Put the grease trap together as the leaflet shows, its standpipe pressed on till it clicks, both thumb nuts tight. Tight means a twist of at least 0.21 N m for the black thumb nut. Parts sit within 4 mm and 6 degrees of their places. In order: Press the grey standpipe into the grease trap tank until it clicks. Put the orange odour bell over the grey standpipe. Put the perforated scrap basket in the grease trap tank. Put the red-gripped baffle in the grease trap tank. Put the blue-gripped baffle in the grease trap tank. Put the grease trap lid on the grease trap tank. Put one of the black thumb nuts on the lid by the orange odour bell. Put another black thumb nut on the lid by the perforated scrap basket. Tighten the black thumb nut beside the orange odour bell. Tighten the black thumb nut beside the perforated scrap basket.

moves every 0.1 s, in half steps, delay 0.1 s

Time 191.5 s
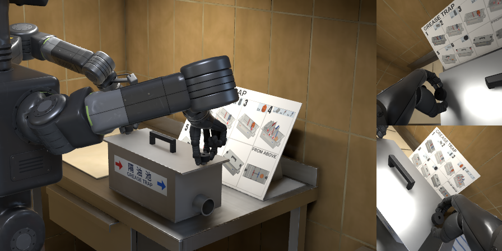C517 R510646630501600499540501592037t514521624i524572625m506572625r490541565l478540559e509576533 L456645695501600500460501408036t515479624i523428625m506428625r490460565l478460558e380585716

R501496502503432501500t501503500i500498500m500497500e504536479 L497500499499430503500t500498500i500502500m501503500l501501501e565496476
R498498501503456501500t501505500i500496500m500495500 L497500499499456503500t500495500i500504500m501505500
Lm500505500
R497494499500500500500t500504500i500499500m500495500 Lt500496500i500504500m500505500
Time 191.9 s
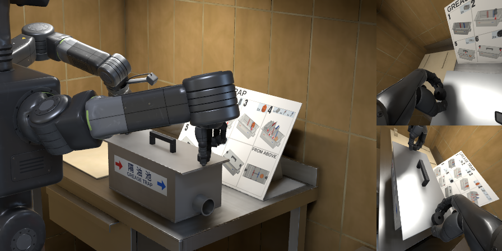C517 R511646631500600500509500600030t515525624i524570625m506569625r490540566l479539560e509581530 L456645695500600500491500400029t515475624i523431625m507430626r491460566l479461559e389585713

R496496500500508500500t500504500i500501500m500495500 L494498499500508500500t500496500i500504500m500500499
R494498499500532500500m500500499e503512501 L494500499500532500500i500504500
R496500498498556501500t500501500i500499500m500498499e508524505 L496500498500558500500i500501500m500504499
R497500499500574500500t501509497i499494499m500493497r500500499l500500499e512530512 L497498499500574500500t500487496i499506498m499510497r499500498l500500498
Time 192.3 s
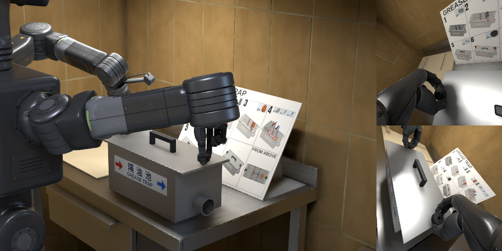C517 R510646630500600499528501596028t515527624i524571625m506569626r490540566l479539560e510583530 L456645695500600500471500404027t516473624i524433626m507431625r491460566l479461559e384585715

R498498501499588498500t502518495i499489498m500486496r500500497l500500497e518532536 L496498500499586498500t501478493i499511497m499514496r500500497
R498496501499598498500t503525491i498487497m499484494l501500497 L496500500499598498500t502475491i499513496m499515495l501500497
R498496501499604498500r500500497 L497498499499604498500t501475491i499513496r500500497
R497496502501604497500t503525491i498487496m499486494r500500497l501501497 L497498499500606500500r500500497l501499497e415510510
